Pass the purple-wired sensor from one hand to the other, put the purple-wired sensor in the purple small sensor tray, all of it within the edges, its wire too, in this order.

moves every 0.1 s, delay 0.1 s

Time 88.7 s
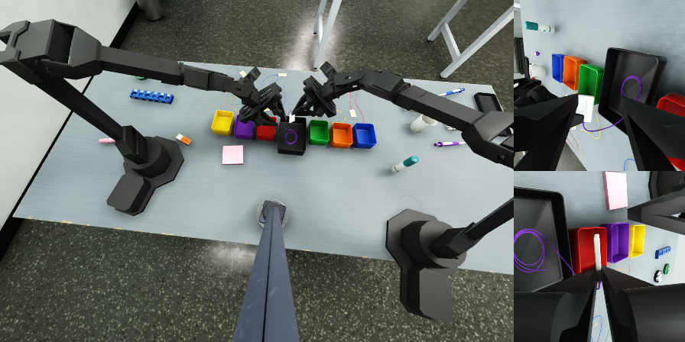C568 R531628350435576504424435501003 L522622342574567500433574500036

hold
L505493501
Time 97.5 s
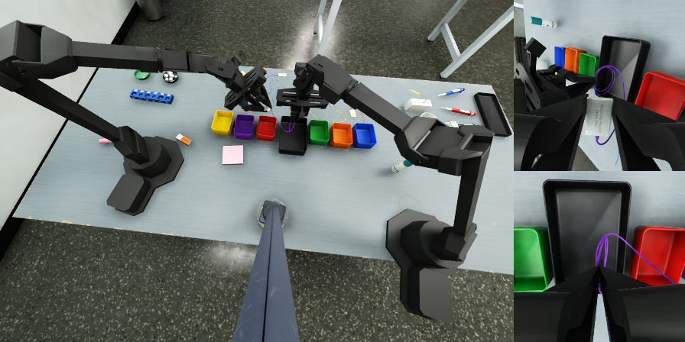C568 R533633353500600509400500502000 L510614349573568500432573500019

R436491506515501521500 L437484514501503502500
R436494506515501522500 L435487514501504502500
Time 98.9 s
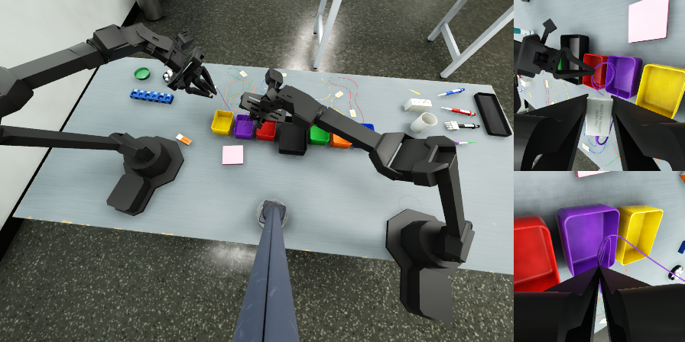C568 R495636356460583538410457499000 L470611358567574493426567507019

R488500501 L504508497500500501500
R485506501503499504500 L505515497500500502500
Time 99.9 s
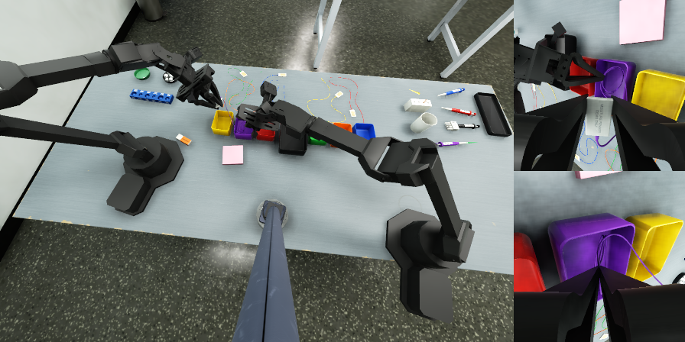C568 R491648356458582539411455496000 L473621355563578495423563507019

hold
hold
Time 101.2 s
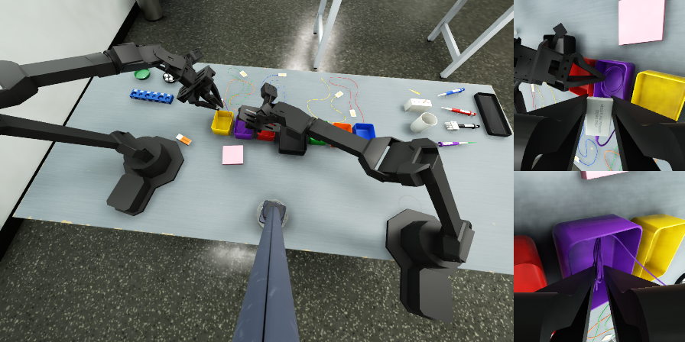C568 R491649356458582539411455496012 L473622355563578495423563507019

R497461504503500505500
R498456502503500504500
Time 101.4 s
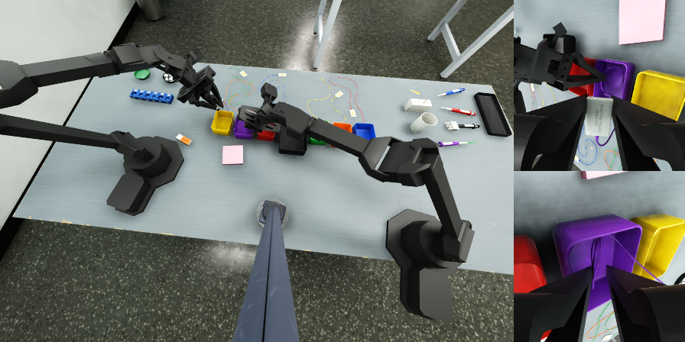C568 R491649356458582539411455496012 L473622355563578495423563507019

R501451499501500502500
R506446494499501499500
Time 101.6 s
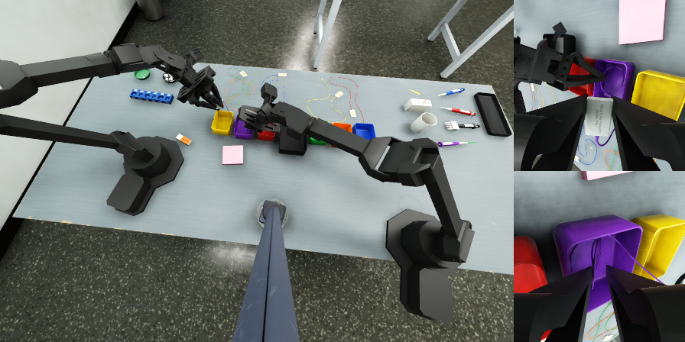C568 R492649356458582539410456497012 L473622355563578495423563507019

R512443490497501497533 L501500500
R521442489495500497500 L503498501500500502500
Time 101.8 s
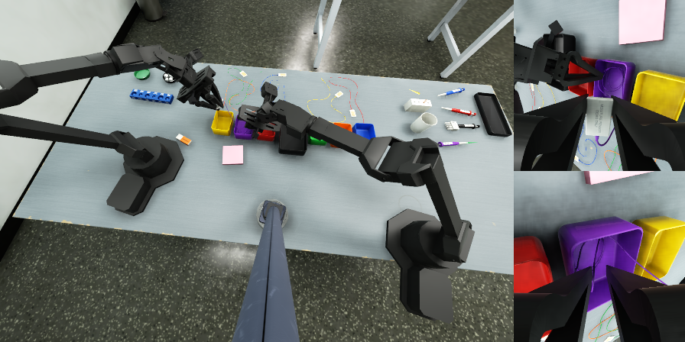C568 R494647354462585536409460499012 L473622355563578495423563507019

R529441490493499500500 L507497501500501504500
R540437495492498506500 L512498501500501509500
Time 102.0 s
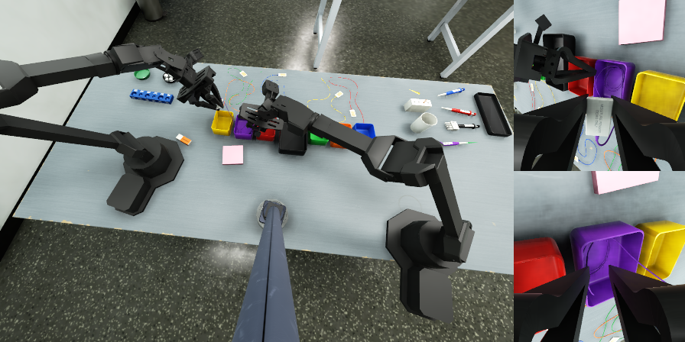C568 R496645353465588533407463500021 L473622355562578495422562507019

R550435499491498511500 L516499500501502514500
R555433502490498515500 L520502499501502518500
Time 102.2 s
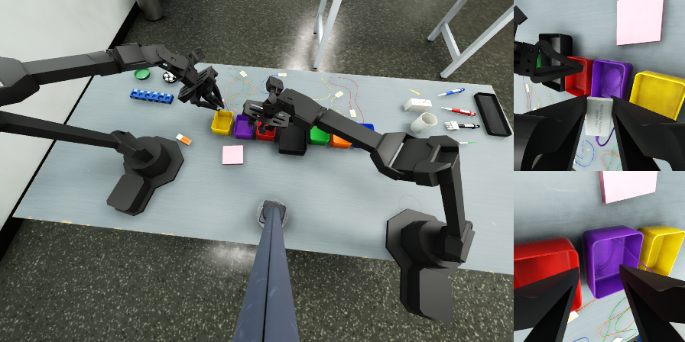C568 R501641351466590528407464501039 L474623355559580494420559506019

R554433503491499517500 L522504498501502521500
R549438502492499517500 L523505498501502523500
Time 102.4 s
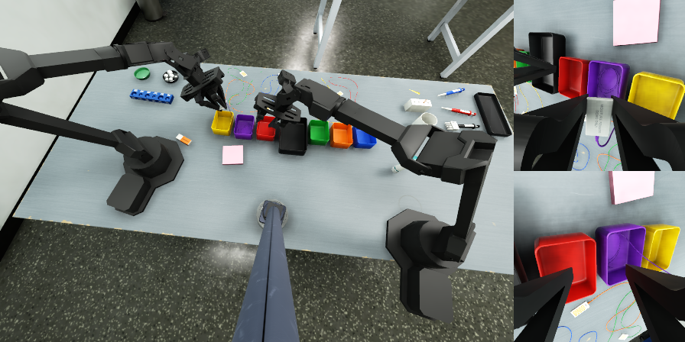C568 R509635350462590520408460502045 L476623355551586494414551506019

R540445501494500515500 L523506498501502524500
R528455500497500512500 L523506498501502524500
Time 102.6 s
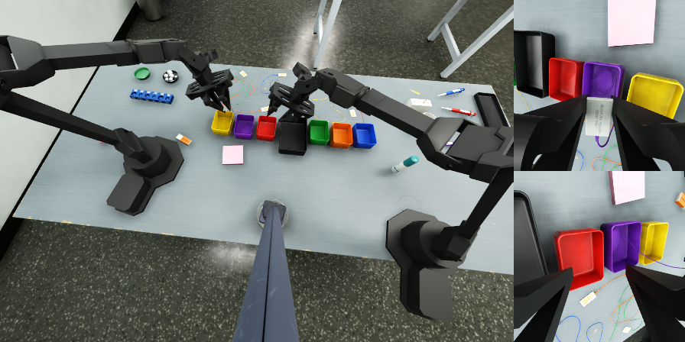C568 R517630351455588514411454504045 L480625354540591493409540506019

R517464499 L522506498501502523500
L522505498501502522500
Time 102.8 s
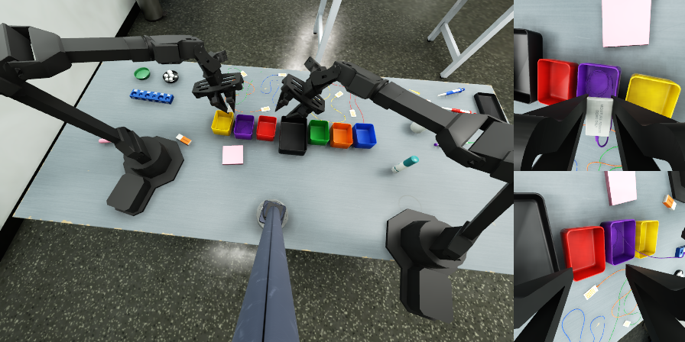C568 R523626351450586511414450507045 L483626354527596493404528506019

L520504498500502521500
L517502498500501517500
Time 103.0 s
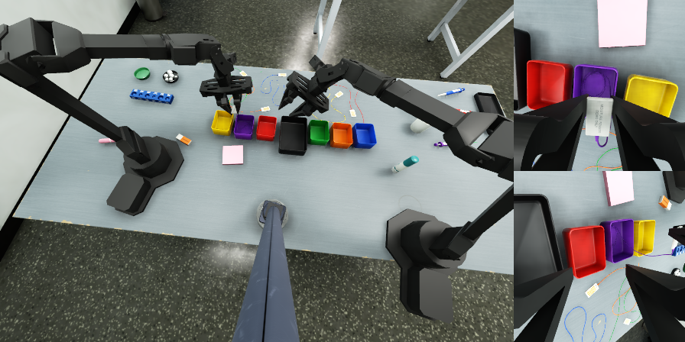C568 R524625351449585510415448507045 L485628353515599493401515507019

L513500499500501512500
hold
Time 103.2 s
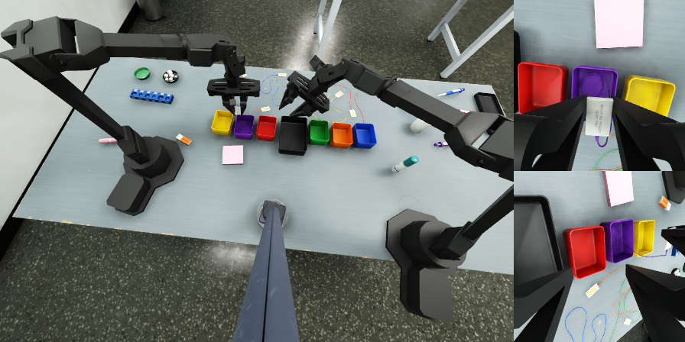C568 R524625351449585509415448507045 L488629353504600492400504507019

L506497500
hold
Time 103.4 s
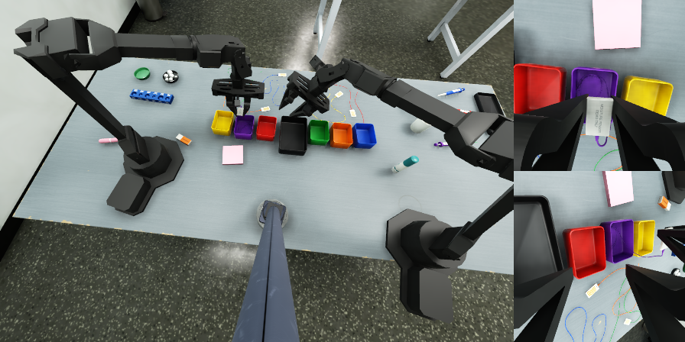C568 R524625351449585509415448508045 L489629353498600492400499508019

L504496501
L503498500
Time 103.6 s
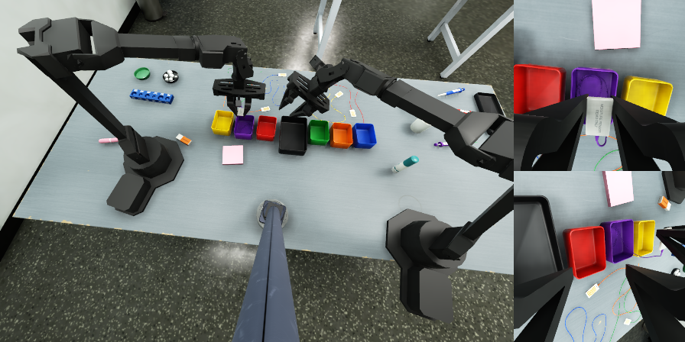C568 R524625351449585509415448508045 L489629353497600492400498508019

L502503497498500499500
L501510491495501499500
L501519483489502499500
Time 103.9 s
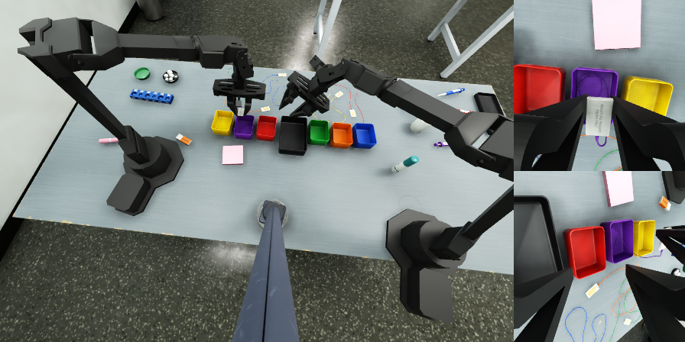C568 R524625351449585509415448508045 L489630353498600492400498508019

L501526477486502499500
L502530475485501499500
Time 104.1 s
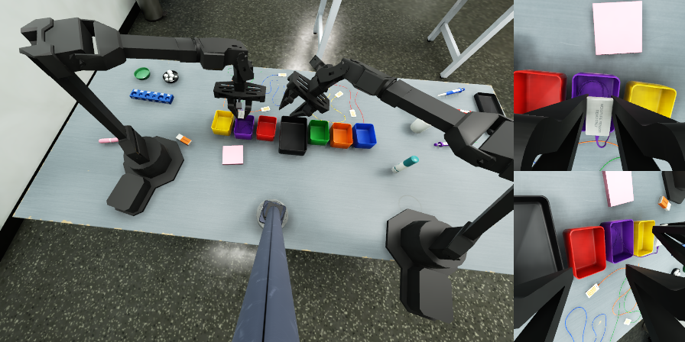C568 R524625351449585509415448508045 L490632350498599488400499509019

L503532479487501499500
L503531488490500499500
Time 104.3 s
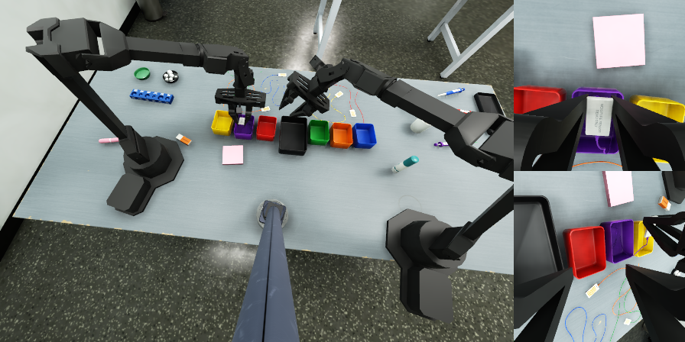C568 R524625351449585509415448508045 L490638346498597478401500511019

L504527500493500499500
L504519514
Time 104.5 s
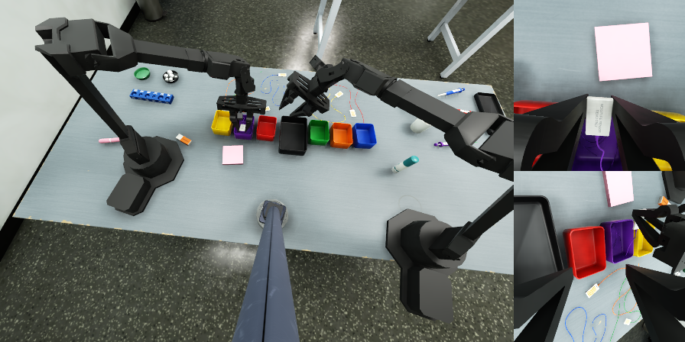C568 R524625351449585509415448508045 L490642344498596473401501511019

L505512524499499499500
L504510527502499498500
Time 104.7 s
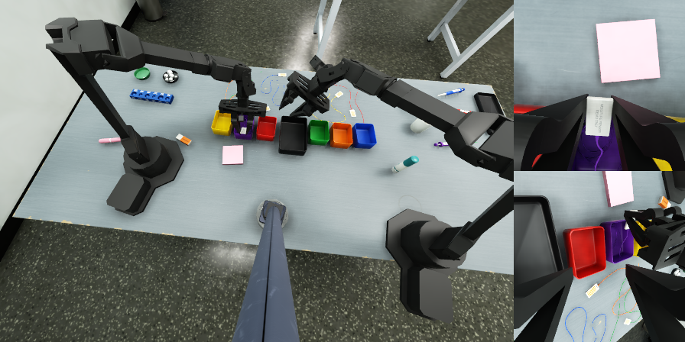C568 R524625351449585509415448508045 L491645345498596471401501511019

L504510525505499498500
L502515517508500498500
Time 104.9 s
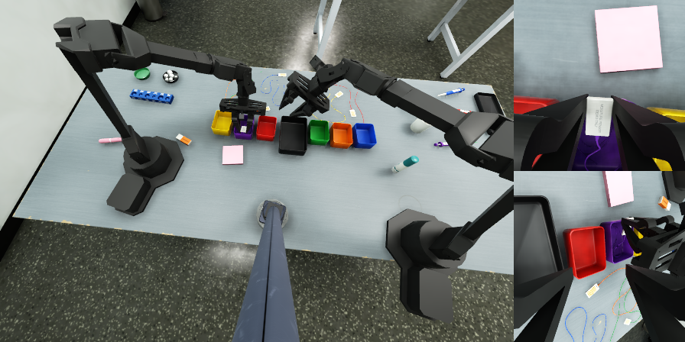C568 R524625351449585509415448508045 L490648349498596471401501511019

L501518511510500498500
L498521506510500498500
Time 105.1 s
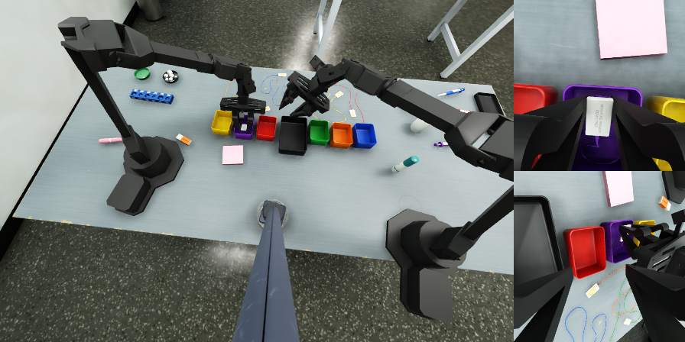C568 R524625351449585509415448508045 L491649352499596474401501511019

L497520502510500499500
L498516501508500499500
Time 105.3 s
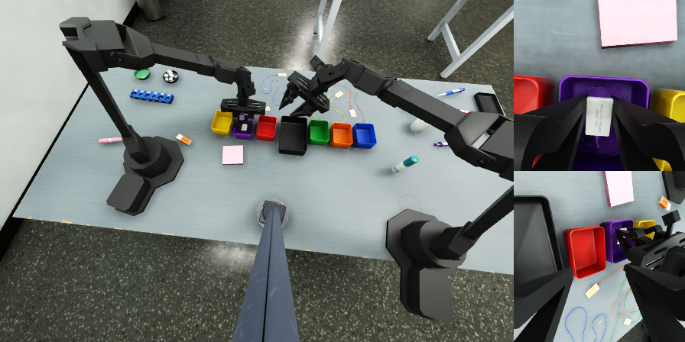C568 R524625351449585509415448508045 L491652353500598479401502511019

L499511501506500499500
hold
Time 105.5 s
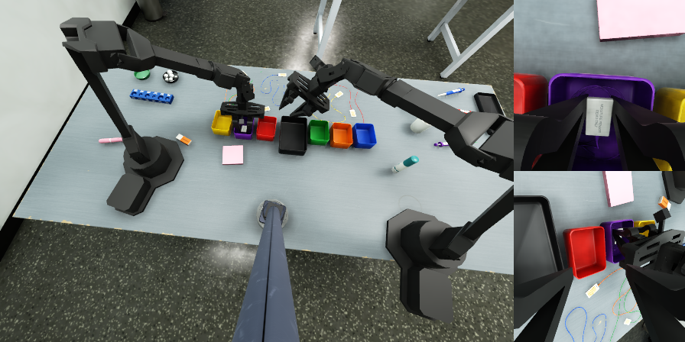C568 R524625351449585509415448508045 L490655353500599484401502510019

L500503500
L500501500501500500500
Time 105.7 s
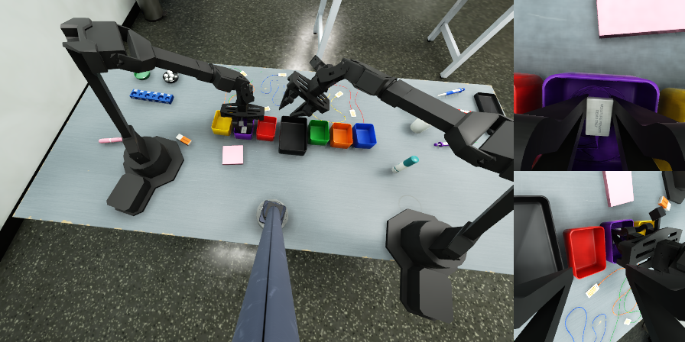C568 R525625351449585509415448508045 L490657353500599486401502511019

hold
L500500499501500500510
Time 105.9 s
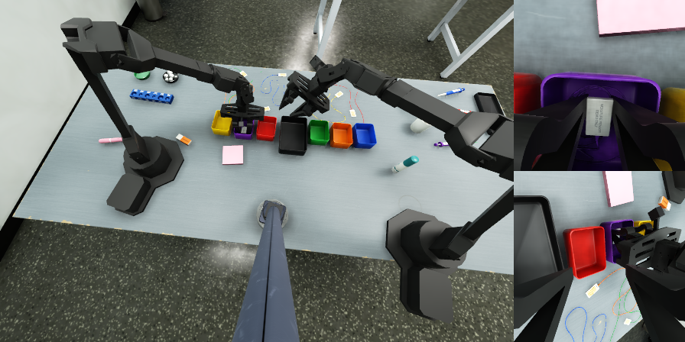C568 R525625351449585509415448508045 L490657353500599487401502511019

L501500499500500500507
hold
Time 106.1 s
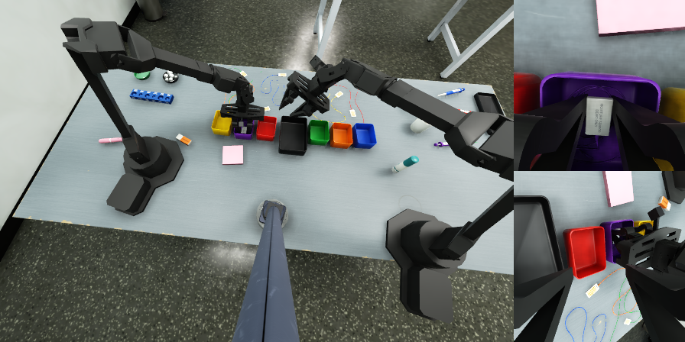C568 R525625351449585509415448508045 L490657353500599487401502511024

hold
L502496500501500499500
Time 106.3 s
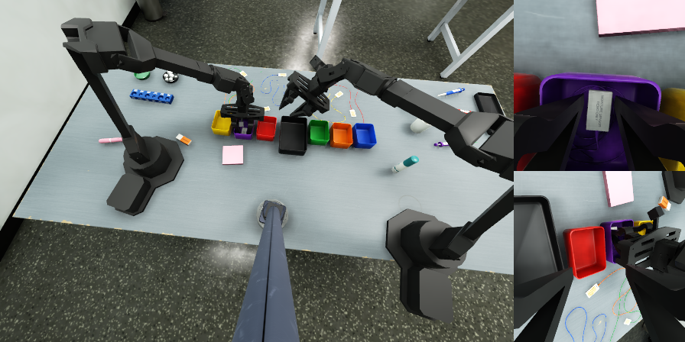C568 R525625351449585509415448508045 L490657353500599487401502511026

L505486502501500497500
L508476503502500496500
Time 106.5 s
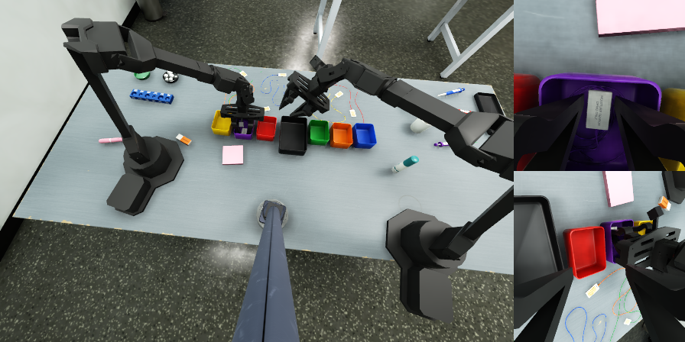C568 R525625351449585509415448508045 L490657353500599487401501511026

L509466503502500495500
L509457504
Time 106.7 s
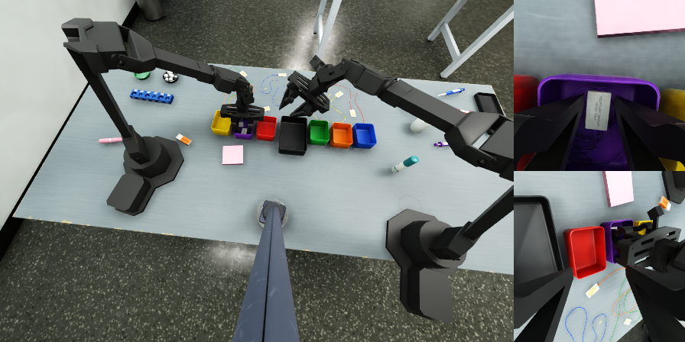C568 R525625351449585509415448508045 L490657353499599486401501511026

L508452504
L507449504504500495534
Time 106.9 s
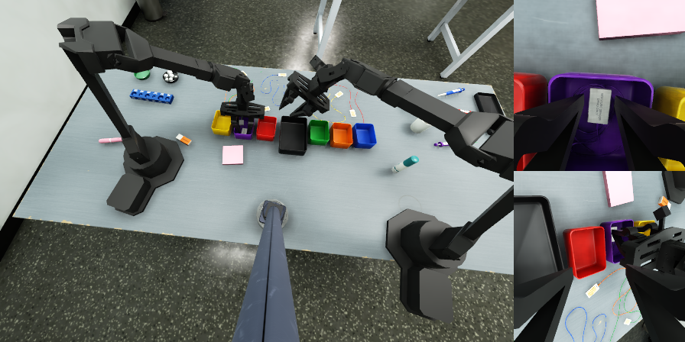C568 R525625351449585509415448508045 L490653353500599486401501511026

L506444506506500495500
L506439507509500495500
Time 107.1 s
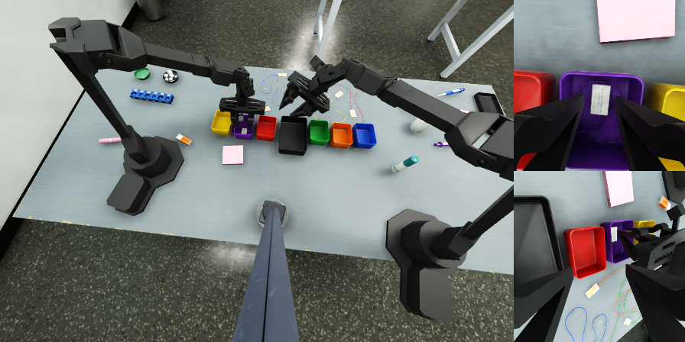C568 R525625351449585509415448508045 L491648353500599487401502511027

L505434508511500494500
L504435507512500494500
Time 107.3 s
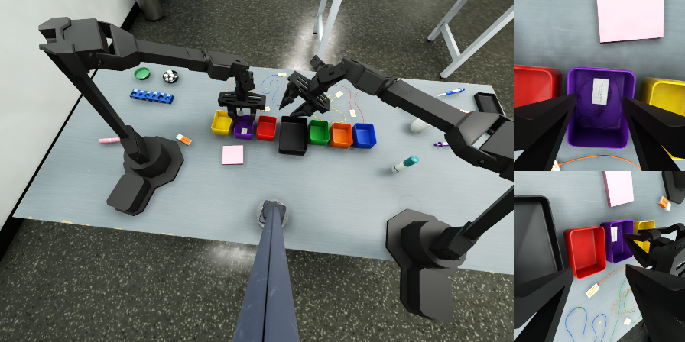C568 R525625351449585509415448508045 L491642354500599490401501511045

L503442506511500494500
L503453505
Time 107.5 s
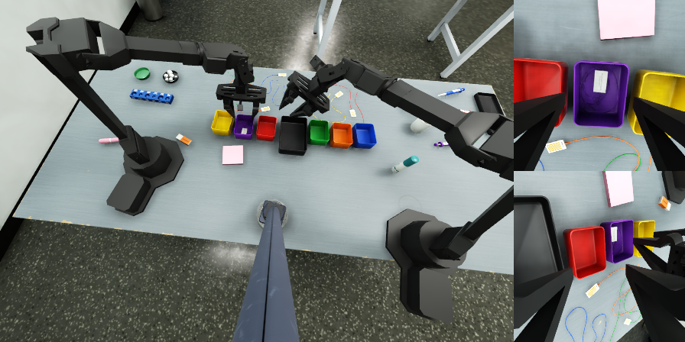C568 R525625351449585509415448508045 L491634355501600495401502511060

L503466503506500495500
L503475502
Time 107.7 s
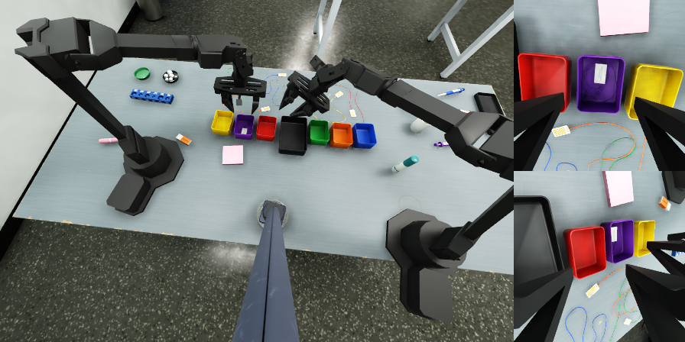C568 R525624351449585509415448508045 L491628356502600499401502511060

hold
hold
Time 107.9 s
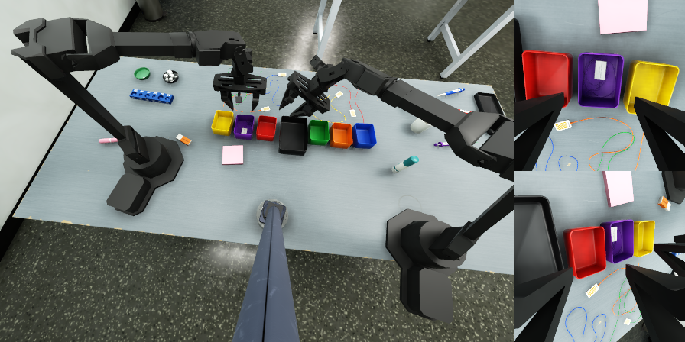C568 R525624351449585509415448508045 L491626356502600500401502511060

hold
hold
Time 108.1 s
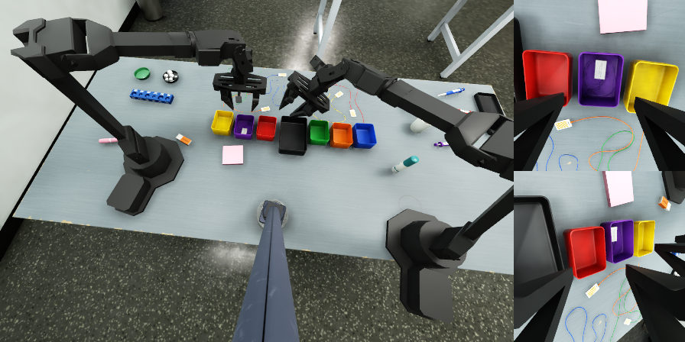C568 R525624351449585509415448508045 L491626356502600501401502511060

hold
hold
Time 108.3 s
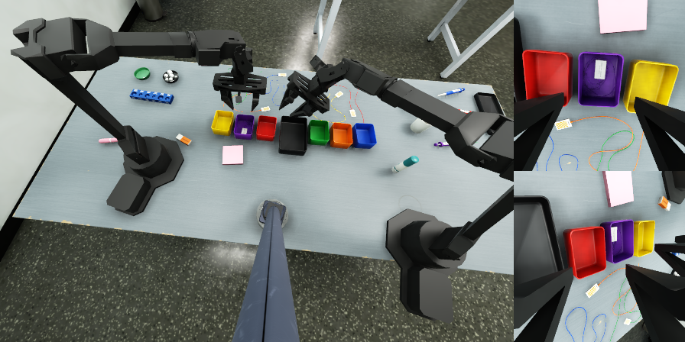C568 R525624351449585509415448508045 L491626356502600501401502511060

hold
hold
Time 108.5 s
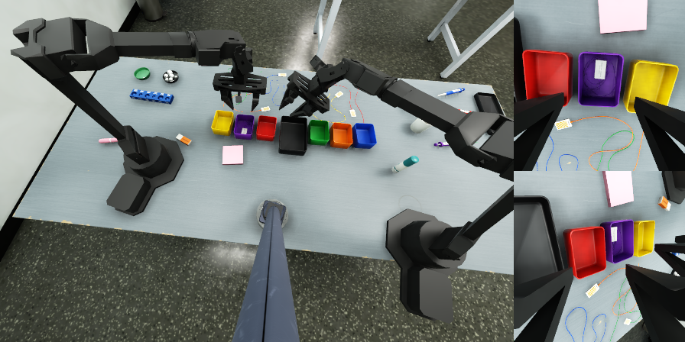C568 R525624351449585509415448508045 L491626356502600501401502511060

hold
hold
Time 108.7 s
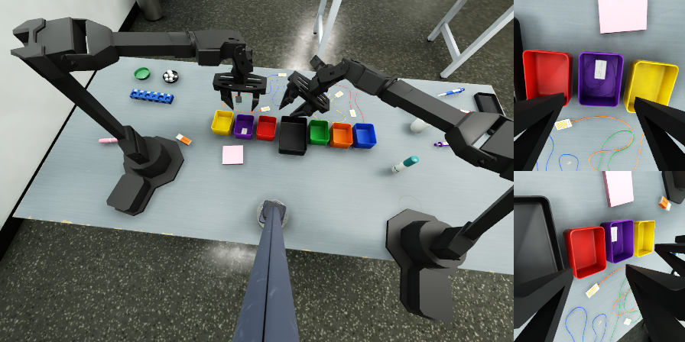C568 R525624351449585509415448508045 L491626356502600501401502511060

done
